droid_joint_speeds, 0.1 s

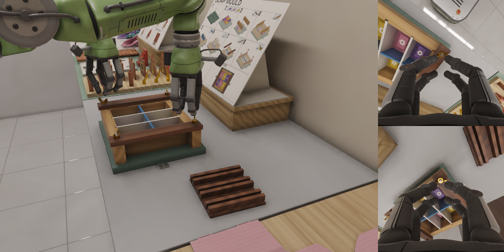R joints -11 17 43 40 137 123 -87, 593 -99 123, 0 0 -100, -58 -81 0, 13, tips 19 -15 146, 18 14 146, -18 14 146, -18 -14 146. L joints -13 -7 27 99 105 165 61, 430 119 123, 0 0 -100, -55 84 0, 12, tips 19 14 147, 18 -14 146, -18 -14 147, -18 14 147. Torso joints 788. Base. Camera 351 -714 407, 33 83 -45, 93 -37 -1

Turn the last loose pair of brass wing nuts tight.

[0.08, -0.17, 0.35, -0.24, 0.06, -0.10, -2.26, 0.90, 0.000, 0.000, 0.000, 0.000, 0.000, 0.000, 0.000, 0.000, 0.000, 0.000, 0.000, 0.000, 0.06, -0.18, 0.16, 0.01, 0.06, 0.00, 2.21, 0.90, 0.000, 0.000, 0.000, 0.000, 0.000, 0.000, 0.000, 0.000, 0.000, 0.000, 0.000, 0.000, 0.000, 0.000, 0.000, 0.00]
